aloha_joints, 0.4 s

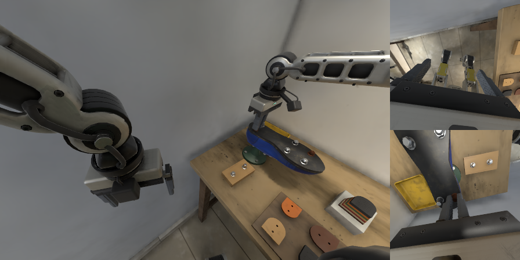R joints 114 60 -120 99 -80 80 13, 447 -325 167, 0 -1 -100, -37 93 -1, 12. L joints 153 2 -139 133 -37 33 -111, 270 68 182, 0 0 -100, 0 -100 0, 110. Torso joints 412. Base. Camera 120 -17 491, 73 -16 -67, -21 -98 0
[2.670, 0.044, -2.431, 2.322, -0.644, 0.573, -1.936, 1.00, 1.989, 1.043, -2.092, 1.727, -1.392, 1.396, 0.235, 0.11, 0.412, 0.000, 0.000, 0.000]

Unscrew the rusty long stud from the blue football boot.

[2.668, 0.043, -2.432, 2.319, -0.645, 0.573, -1.938, 1.00, 1.923, 1.057, -2.015, 1.729, -1.426, 1.418, -0.734, 0.00, 0.412, 0.000, 0.000, 0.000]
